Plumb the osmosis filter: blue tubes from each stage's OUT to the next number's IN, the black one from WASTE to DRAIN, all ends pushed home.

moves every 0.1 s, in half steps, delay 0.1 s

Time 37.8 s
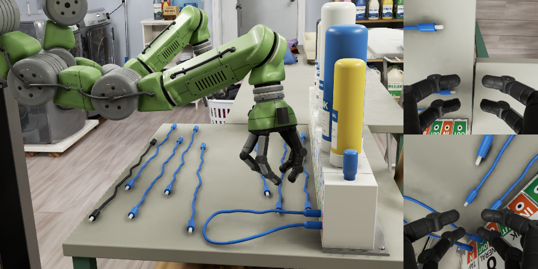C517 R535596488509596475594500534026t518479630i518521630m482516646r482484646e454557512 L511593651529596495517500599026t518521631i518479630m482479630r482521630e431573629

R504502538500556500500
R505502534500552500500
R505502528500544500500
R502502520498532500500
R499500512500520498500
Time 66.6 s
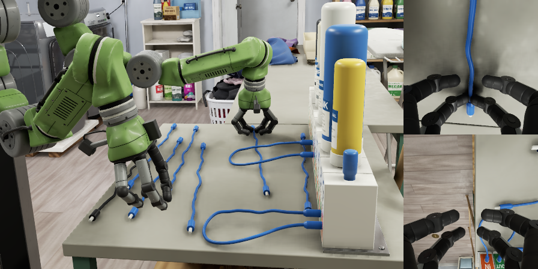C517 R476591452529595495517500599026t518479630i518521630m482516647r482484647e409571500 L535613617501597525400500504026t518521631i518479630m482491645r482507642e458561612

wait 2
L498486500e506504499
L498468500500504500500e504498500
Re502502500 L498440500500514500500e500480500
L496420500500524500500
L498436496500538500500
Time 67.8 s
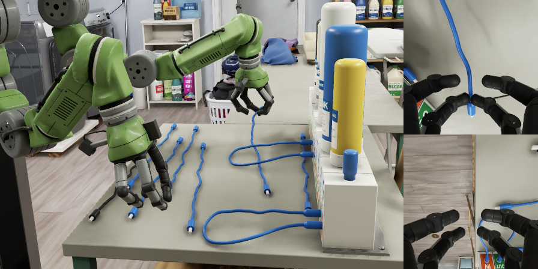C517 R476591452529595495517500599026t518479630i518521630m482516647r482484647e409571500 L537598616514597521417500556026t518521631i518479630m482492645r482508642e455561612

L508502499500556498500
L508504499500556498500
L510504499500556500500
L510502499502556500500
L512502499502556498500e503518510
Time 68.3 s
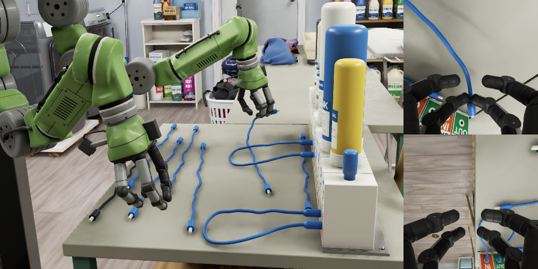C517 R476591453529595495517500599026t518479630i518521630m482516647r482484647e409571500 L540599615523597512457500590026t518521631i518479630m482492645r482508642e453566614

L512504499500558498500e505516512
Re498492502 L516506500500558498500e509510513
Re496488502 L522510502500554498500e517506512
L530524499500548498500
L536534496500540500500
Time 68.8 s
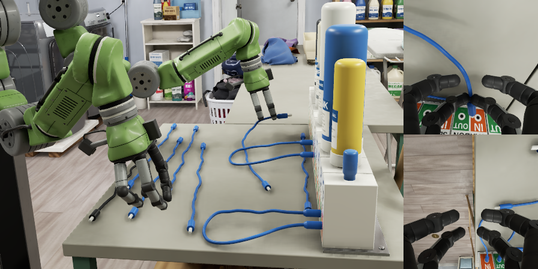C517 R476591453529595495517500599026t518479630i518521630m482516647r482484647e409570501 L545602614527596498507500600026t518521631i518479630m482492645r482508642e456570617

L536526494500524500500
L528514495500512498500
L514504497
L502498500
hold
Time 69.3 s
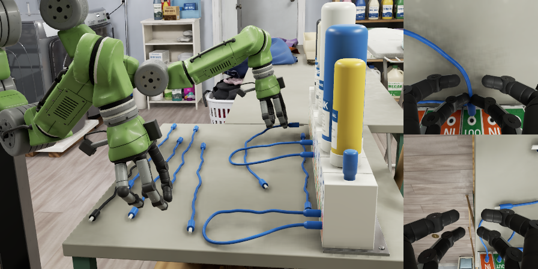C517 R476591453529595495517500599026t518479630i518521630m482516647r482484647e409570501 L552607613527596494524500597026t518521631i518479630m482492645r482508642e461569618

hold
hold
hold
hold
hold
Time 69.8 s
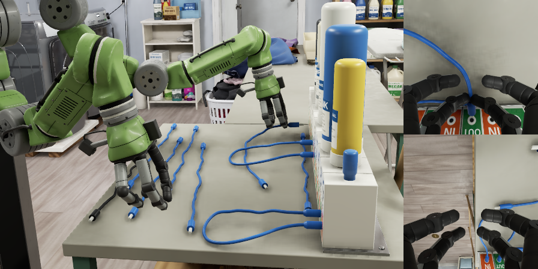C517 R476591453529595495517500599026t518479630i518521630m482516647r482484647e409570501 L552607613527596494523500597026t518521631i518479630m482492645r482508642e461569618

hold
hold
hold
L504496500500500504500
L510494497501500506500
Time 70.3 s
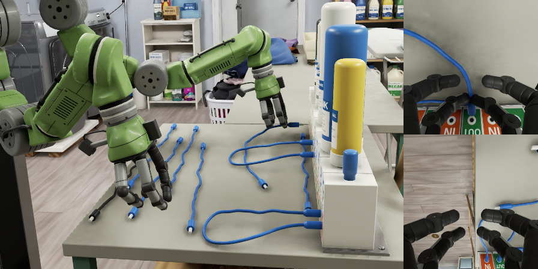C517 R476591453529595495517500599026t518479630i518521630m482516647r482484647e409570501 L552607613527596494523500597026t518521631i518479630m482492645r482508642e461569618

L514494497501502508500
L514494497503502508500
L512496497503500506500
L508500499
L506502499
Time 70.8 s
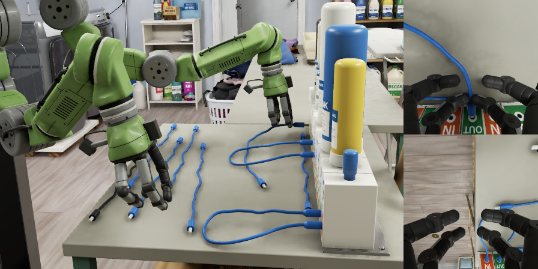C517 R476591452529595495517500599026t518479630i518521630m482516647r482484647e409570501 L556606612520598495524500597026t518521631i518479630m482492645r482508642e468563617

L508500499
L510500499
L512498499
L512496497
Lr500483491
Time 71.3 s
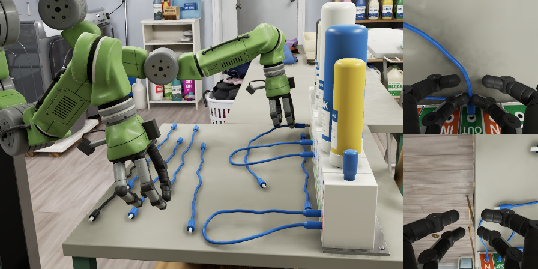C517 R476591453530595495517500599026t518479630i518521630m482516647r482484647e409570501 L557606612520598496524499597026t518521631i518479630m482491645r482508642e470561617

Lr500478487
hold
L506498499
L496498502
L484500506
